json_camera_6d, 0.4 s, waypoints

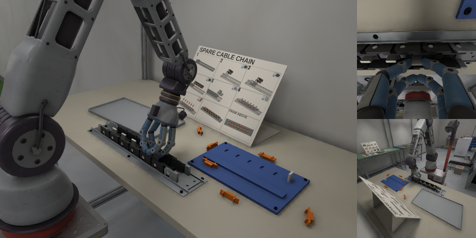R -78 93 861, -33 94 12, 70 32 -63, 17, tips 18 -15 147, 18 18 147, -18 8 143, -18 -7 143. Base. Camera 1341, 3 -91 -42
{"arm": {"position": [-0.078, 0.093, 0.861], "rotation": [0.631, 0.122, 0.766, 0.704, 0.324, -0.632], "gripper": 0.017, "thumb": [0.018, -0.015, 0.147], "index": [0.018, 0.018, 0.147], "middle": [-0.018, 0.008, 0.143], "ring": [-0.018, -0.007, 0.143]}, "base": [0.000, 0.000, 0.000]}

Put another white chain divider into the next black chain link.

{"arm": {"position": [-0.079, 0.102, 0.865], "rotation": [0.632, 0.120, 0.766, 0.704, 0.324, -0.632], "gripper": 0.002, "thumb": [0.018, -0.007, 0.144], "index": [0.018, 0.005, 0.143], "middle": [-0.018, 0.009, 0.143], "ring": [-0.018, -0.008, 0.143]}, "base": [0.000, 0.000, 0.000]}
